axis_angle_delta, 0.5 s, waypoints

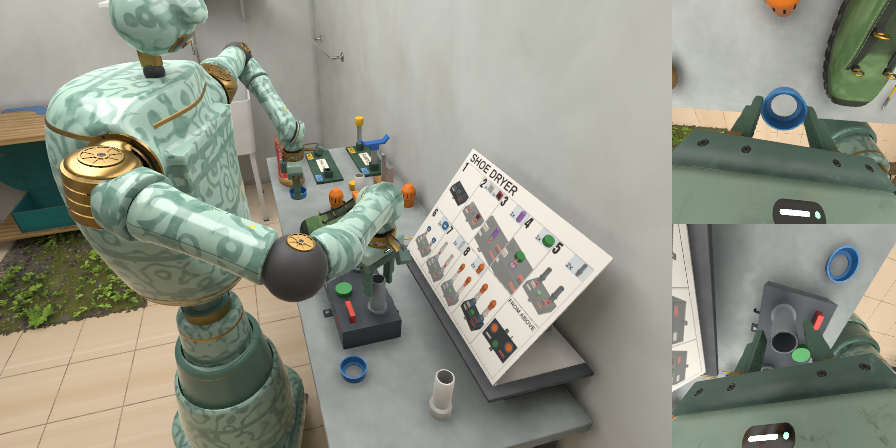R 454 -70 147, -1 -1 -100, -70 -72 1, 52. L 193 416 104, 0 0 -100, 17 -99 0, 57. Base. Camera 443 -743 772, -9 82 -57, 100 8 -5

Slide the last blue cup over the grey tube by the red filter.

right position: 0.9 -6.7 2.6; gripper: 6.7
left position: 6.1 -9.3 4.5; rotation: -0.02 0.02 1.00 11.3; gripper: 5.0
